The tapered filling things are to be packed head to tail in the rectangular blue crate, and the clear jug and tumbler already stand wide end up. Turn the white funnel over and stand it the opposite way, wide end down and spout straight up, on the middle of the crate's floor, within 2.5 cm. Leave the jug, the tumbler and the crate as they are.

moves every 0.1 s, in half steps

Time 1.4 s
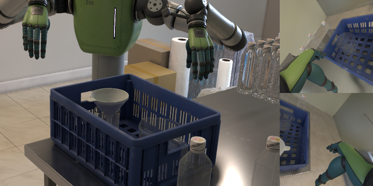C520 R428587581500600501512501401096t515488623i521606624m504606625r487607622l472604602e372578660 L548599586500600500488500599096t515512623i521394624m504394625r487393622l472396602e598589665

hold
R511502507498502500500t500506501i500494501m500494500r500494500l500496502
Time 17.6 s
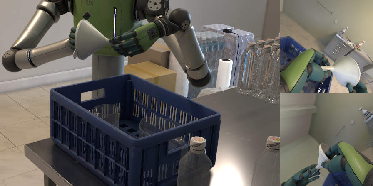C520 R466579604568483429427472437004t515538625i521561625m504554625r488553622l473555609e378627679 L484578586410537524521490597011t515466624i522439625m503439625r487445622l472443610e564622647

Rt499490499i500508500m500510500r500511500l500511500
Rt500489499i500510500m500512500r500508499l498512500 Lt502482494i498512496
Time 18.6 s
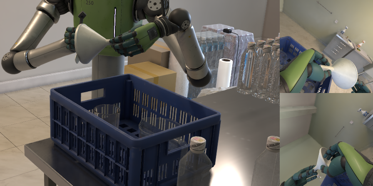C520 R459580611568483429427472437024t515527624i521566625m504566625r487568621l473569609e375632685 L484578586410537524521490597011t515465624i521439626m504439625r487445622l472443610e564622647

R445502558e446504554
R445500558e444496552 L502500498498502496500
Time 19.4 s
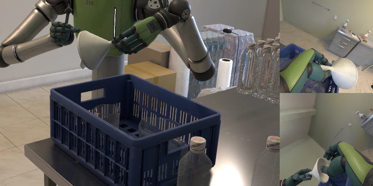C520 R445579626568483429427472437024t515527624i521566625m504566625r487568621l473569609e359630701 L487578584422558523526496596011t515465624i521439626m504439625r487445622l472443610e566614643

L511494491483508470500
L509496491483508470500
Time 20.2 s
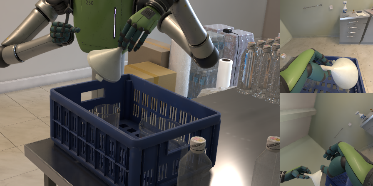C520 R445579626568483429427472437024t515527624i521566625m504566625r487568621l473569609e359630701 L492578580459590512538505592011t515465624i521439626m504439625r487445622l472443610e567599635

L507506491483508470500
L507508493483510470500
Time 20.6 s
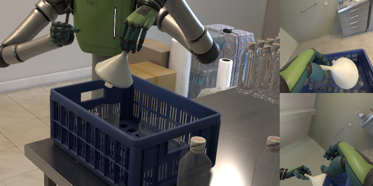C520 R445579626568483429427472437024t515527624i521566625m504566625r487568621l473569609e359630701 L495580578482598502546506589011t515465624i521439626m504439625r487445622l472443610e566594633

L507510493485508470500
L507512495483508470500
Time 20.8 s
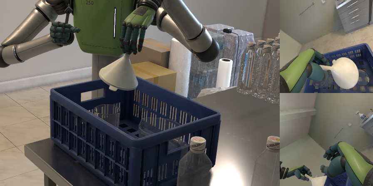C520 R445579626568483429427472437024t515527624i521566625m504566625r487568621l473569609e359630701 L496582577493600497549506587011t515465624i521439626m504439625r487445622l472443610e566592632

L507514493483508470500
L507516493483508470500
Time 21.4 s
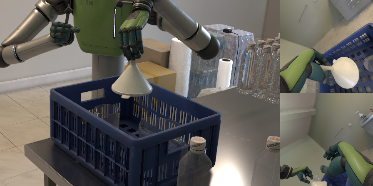C520 R445579626568483429427472437024t515527624i521566625m504566625r487568621l473569609e359630701 L499586575521596481557503582011t515465624i521439626m504439625r487445622l472443610e566590632

L502506498495502491500t502483494m500507497
L500504500498502496500
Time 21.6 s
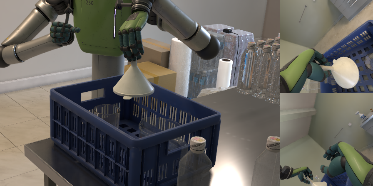C520 R445579626568483429427472437024t515527624i521566625m504566625r487568621l473569609e359630701 L499587574524595480558503581011t515465624i521439626m504439625r487445622l472443610e566590632

hold
L500500500500500500500
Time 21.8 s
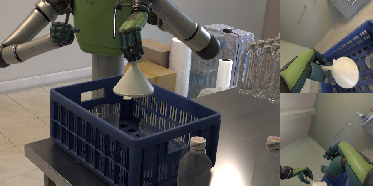C520 R445579626568483429427472437024t515527624i521566625m504566625r487568621l473569609e359630701 L499587574524595479559503581011t515465624i521439626m503439625r487445622l472443610e566590632

hold
L500508500
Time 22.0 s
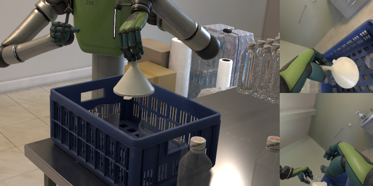C520 R445579626568483429427472437024t515527624i521566625m504566625r487568621l473569609e359630701 L499587574524595479558503581011t515465624i520439626m503439625r487445622l472443610e566590632

L500526500500500502500
L504544498502500504500
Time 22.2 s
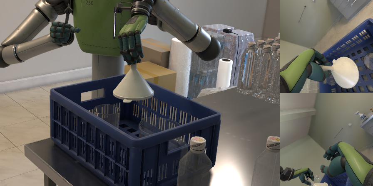C520 R445579626568483429427472437024t515527624i521566625m504566625r487568621l473569609e359630701 L499591574523595479558503581011t515465624i520439626m503439625r487445622l472443610e567591632

L509554495505500507500
L507560491505500507500
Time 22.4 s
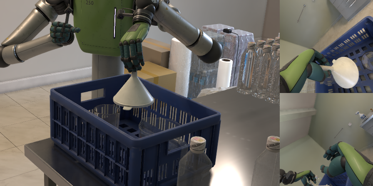C520 R445579626568483429427472437024t515527624i521566625m504566625r487568621l473569609e359630701 L500597574521596482558503581011t515465624i520439626m503439625r487445622l472443610e569594635

L505564491
L505562491500500502500
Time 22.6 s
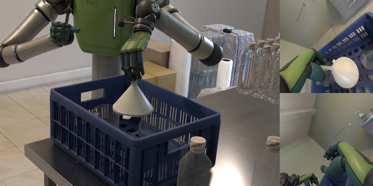C520 R445579626568483429427472437024t515527624i521566625m504566625r487568621l473569609e359630701 L501604573520596482558503581011t515465624i520439626m503439625r487445622l472443610e571597637

L503558492
L501558494
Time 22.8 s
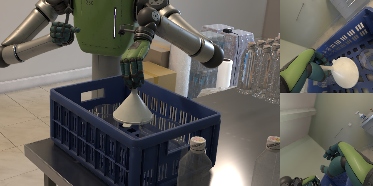C520 R445579626568483429427472437024t515527624i521566625m504566625r487568621l473569609e359630701 L501610572519597482558504581011t515465624i520439626m503439625r487445622l472443610e572600639

L499554494
L501552494
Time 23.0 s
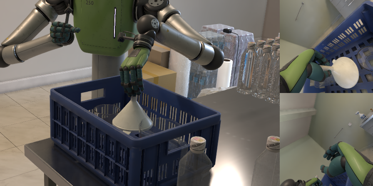C520 R445579626568483429427472437024t515527624i521566625m504566625r487568621l473569609e359630701 L501616571519597482558504581011t515465624i520439626m503439625r487445622l472443610e573602640

L501550492
L501548494
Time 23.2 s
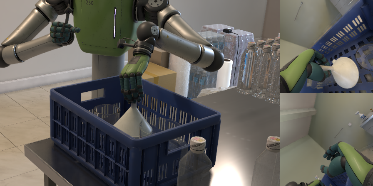C520 R445579626568483429427472437024t515527624i521566625m504566625r487568621l473569609e359630701 L501621570519597482558504581011t515465624i520439626m503439625r487445622l472443610e573604642

L499546494
L499546494
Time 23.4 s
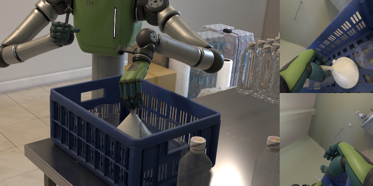C520 R445579626568483429427472437024t515527624i521566625m504566625r487568621l473569609e359630701 L501626570519597482558504581011t515465624i520439626m503439625r487445622l472443610e573606643

L499542494
L498540496t501484494m501506497
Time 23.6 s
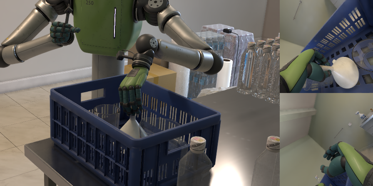C520 R445579626568483429427472437024t515527624i521566625m504566625r487568621l473569609e359630701 L501631569519597482558504581011t515465624i520439626m503439625r487445622l472443610e573608644

L498536496
L498528496
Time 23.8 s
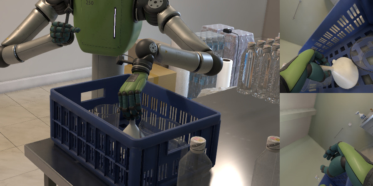C520 R445579626568483429427472437024t515527624i521566625m504566625r487568621l473569609e359630701 L500635569519597482558504581011t515466624i520439626m504440625r487445622l472443610e573609645

hold
hold
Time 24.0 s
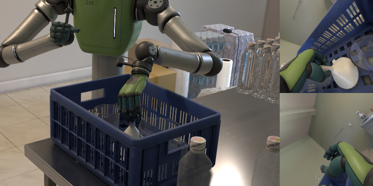C520 R445579626568483429427472437024t515527624i521566625m504566625r487568621l473569609e359630701 L500635569519597482558504581011t514466624i520439626m504440625r487445622l472443610e573610645

hold
L498500500
L496500500
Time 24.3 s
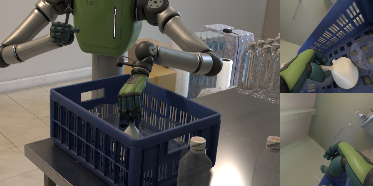C520 R445579626568483429427472437024t515527624i521566625m504566625r487568621l473569609e359630701 L500635569519597482558504581011t514466624i520439626m504440625r487445622l472443610e573610645

L496502500
L498506500
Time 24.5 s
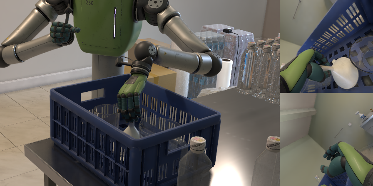C520 R445579626568483429427472437024t515527624i521566625m504566625r487568621l473569609e359630701 L500636568519597482558504581011t514466624i520439626m504440625r487445622l472443610e573610645

L498510500
L500510500
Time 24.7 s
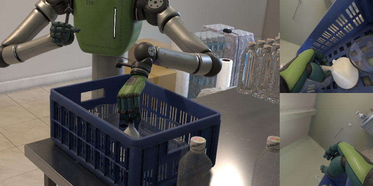C520 R445579626568483429427472437024t515527624i521566625m504566625r487568621l473569609e359630701 L499637568519597482558504581011t514466624i520439626m504440625r487445622l472443610e572610645

L500510500
L502510500
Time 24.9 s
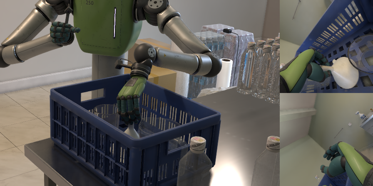C520 R445579626568483429427472437024t515527624i521566625m504566625r487568621l473569609e359630701 L500638568519597482558504581011t514466624i520439626m504440625r487445622l472443610e573611645

L500512500
L500500500
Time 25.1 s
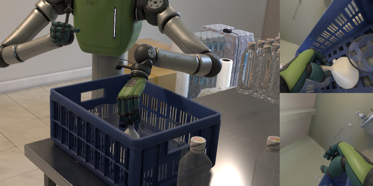C520 R445579626568483429427472437024t515527624i521566625m504566625r487568621l473569609e359630701 L500638568519596481558504581011t514466624i520440625m504440625r487445622l472443610e573611645

hold
L500500500
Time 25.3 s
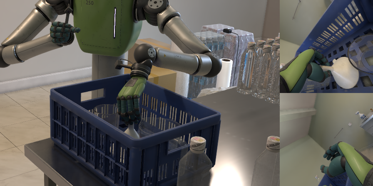C520 R445579626568483429427472437024t515527624i521566625m504566625r487568621l473569609e359630701 L499638568519597482558504581012t514466624i520440625m504439625r487445622l472443610e572611645

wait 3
Lt502491498i500506498m500503499
Lt499500500i500501500m500501500
Lt500501500i500499500m500499500r500499500l500499500
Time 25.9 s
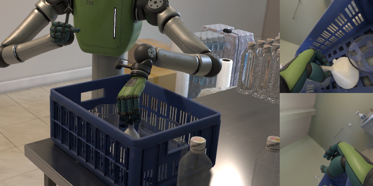C520 R445579626568483429427472437024t515527624i521566625m504566625r487568621l473569609e359630701 L499638568519597482558504581014t514468625i521439626m504439625r487445622l472443610e572611645

Lt500501500i500498500m500498500r500498500l500498500
Lt500501500i500497500m500497500r500497500l500497500
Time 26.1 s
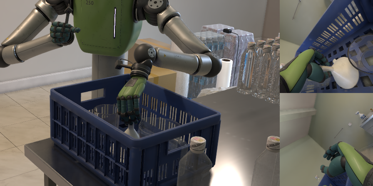C520 R445579626568483429427472437024t515527624i521566625m504566625r487568621l473569609e359630701 L500638568519597482558504581016t514468625i521438626m504438625r487444622l472441610e572611645

Lt500502500i500497500m500497500r500496500l500496500
Lt501507500i500494500m500494500r500491500l499490500
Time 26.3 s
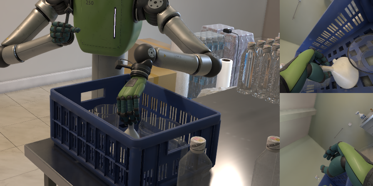C520 R445579626568483429427472437024t515527624i521566625m504566625r487568621l473569609e359630701 L500638568519597482558504581019t514470625i521436626m504436625r487441622l472439610e572611645

Lt501506500r500489500l500489500
Lm500497500
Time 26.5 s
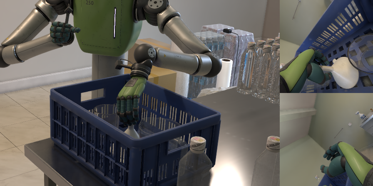C520 R445579626568483429427472437024t515527624i521566625m504566625r487568621l473569609e359630701 L500638568519597482558504581028t514474625i521432626m504432625r487434622l472431610e573611645

hold
hold
hold
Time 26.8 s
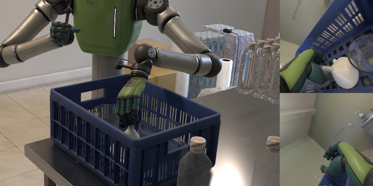C520 R445579626568483429427472437024t515527624i521566625m504566625r487568621l473569609e359630701 L500638568519597482558504581028t514475624i521431626m504432625r487431622l472429610e573611645

L500490502
L498472504
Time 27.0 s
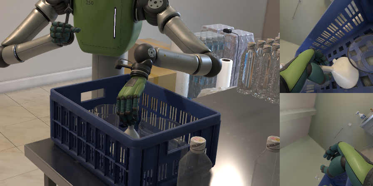C520 R445579626568483429427472437024t515527624i521566625m504566625r487568621l473569609e359630701 L499637569519597482558504581029t514475624i521431626m504432625r487431622l472429610e573611645

L495450506
L491430509
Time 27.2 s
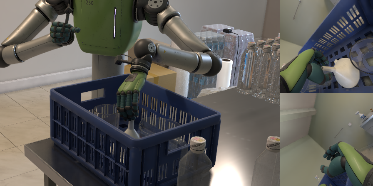C520 R445579626568483429427472437024t515527624i521566625m504566625r487568621l473569609e359630701 L499632569519597482558504581029t514475624i521431626m504432625r487431622l472429610e572609644

L486416515
L484410518
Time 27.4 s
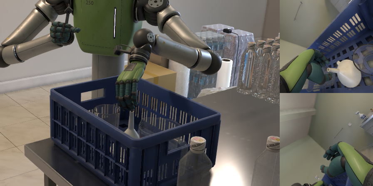C520 R445579626568483429427472437024t515527624i521566625m504566625r487568621l473569609e359630701 L498623571519596482558504581029t514475624i521431626m504432625r487431622l472429610e571607641

L484410520
L484414520
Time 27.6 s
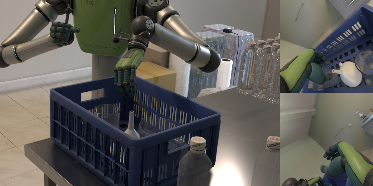C520 R445579626568483429427472437024t515527624i521566625m504566625r487568621l473569609e359630701 L496613573519596482558504581029t514475624i521431626m504432625r487431622l472429610e569603638

L484428518502500500500
L486442517
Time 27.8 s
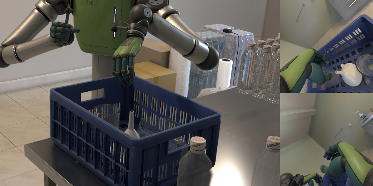C520 R445579626568483429427472437024t515527624i521566625m504566625r487568621l473569609e359630701 L494605575519597482558504581029t514475624i521431626m504432625r487431622l472429610e567600635

L491464511
hold
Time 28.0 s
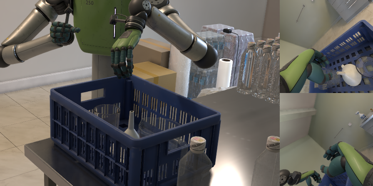C520 R445579626568483429427472437024t515527624i521566625m504566625r487568621l473569609e359630701 L493601576519597482558504581029t514475624i521431626m504432625r487431622l472429610e565599634

L500498500
hold
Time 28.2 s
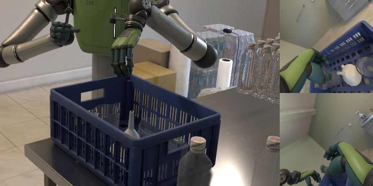C520 R445579626568483429427472437024t515527624i521566625m504566625r487568621l473569609e359630701 L493600576519597482558503581029t514475624i521431626m504432625r487431622l472429610e565599634

L500500500
hold
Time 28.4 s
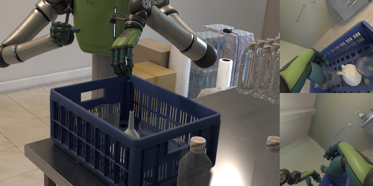C520 R445579626568483429427472437024t515527624i521566625m504566625r487568621l473569609e359630701 L493600576519597482558503581029t514475624i521431626m504432625r487431622l472429610e565599634

hold
hold
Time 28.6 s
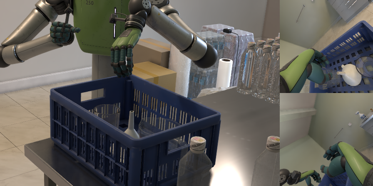C520 R445579626568483429427472437024t515527624i521566625m504566625r487568621l473569609e359630701 L493600576519597482558503581029t514475624i521431626m504432625r487431622l472429610e565599634

hold
hold
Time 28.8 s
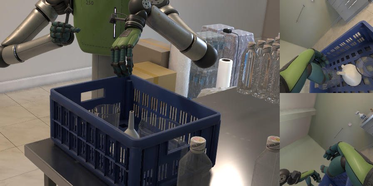C520 R445579626568483429427472437024t515527624i521566625m504566625r487568621l473569609e359630701 L493600576519597482558503581029t514475624i521431626m504432625r487431622l472429610e565599634

done
